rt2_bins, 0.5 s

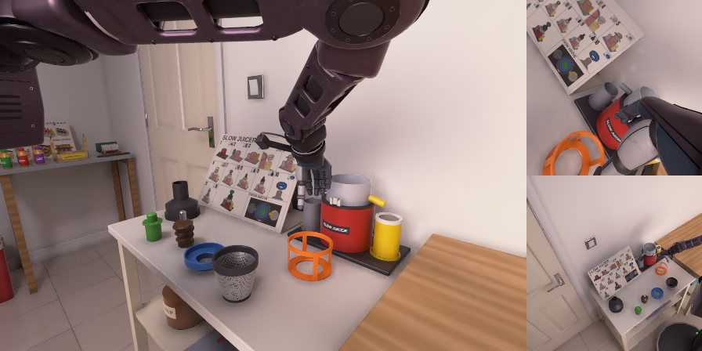R 387 -411 175, 0 0 -100, 99 -17 0, 81, tips 13 -10 103, 18 88 105, 3 90 105, -11 90 102, -24 88 86. Base. Camera -184 -457 367, 94 24 -24, 24 -97 -2

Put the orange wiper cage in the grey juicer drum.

0 131 125 102 129 128 90 0 127 119 123 128 134 124 128 134 124 128 134 123 128 132 124 128 128 128
